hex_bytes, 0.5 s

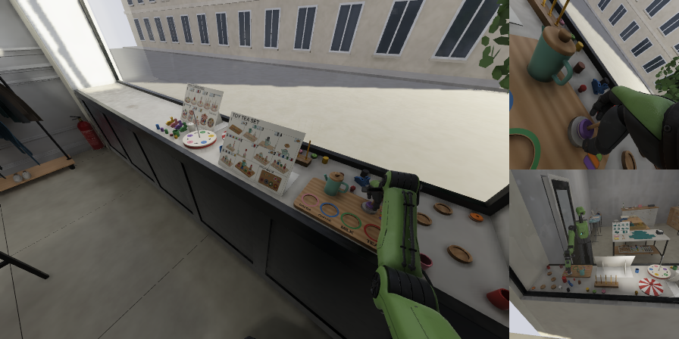R 479 537 446, 20 98 -6, 32 0 95, 45, tips 15 17 124, 24 77 125, 6 77 125, -10 40 66. Base. Camera 599, 0 63 77, 100 0 0

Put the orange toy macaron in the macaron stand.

8266474477D87B476885C800800800800800800800800800800800800800800800
